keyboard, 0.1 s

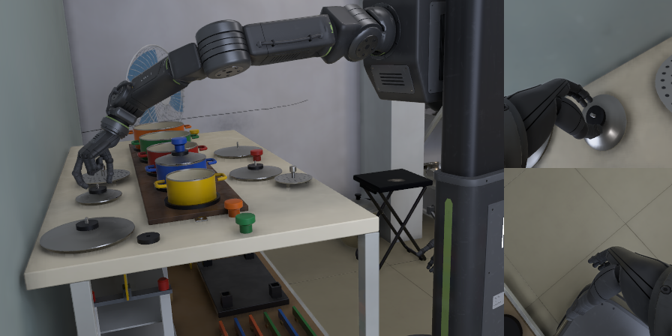R 533 736 1570, -76 64 -15, 53 73 43, 81, tips 13 -10 103, 18 89 104, 3 90 105, -11 90 102, -24 88 86. L -373 284 1121, 0 100 0, 83 0 55, 43, tips 12 -11 104, 20 -67 106, 5 -67 105, -8 -35 49, -18 -34 44. Base. Camera 1177, -1 24 97, 100 6 0

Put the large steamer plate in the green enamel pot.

L> a4 r6 w20 e2 x7 thumb 0 4 0 index 0 -3 0 middle 0 -4 0
